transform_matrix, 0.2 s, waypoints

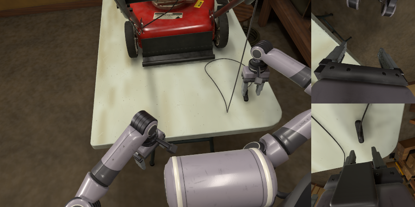R 221 -540 836, -8 11 -99, -77 -64 -1, 50. L 339 -43 881, 0 0 -100, 0 100 0, 94. Camera 30 177 1676, 45 -40 -80, -75 -66 -9
right matrix: 0.632 -0.770 -0.084 0.221 -0.762 -0.638 0.114 -0.540 -0.141 -0.007 -0.990 0.836; gripper: 0.050
left matrix: -1.000 -0.002 0.000 0.339 -0.002 1.000 -0.001 -0.043 0.000 -0.001 -1.000 0.881; gripper: 0.094

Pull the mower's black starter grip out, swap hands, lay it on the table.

right matrix: 0.599 -0.797 -0.079 0.232 -0.788 -0.604 0.117 -0.552 -0.141 -0.007 -0.990 0.835
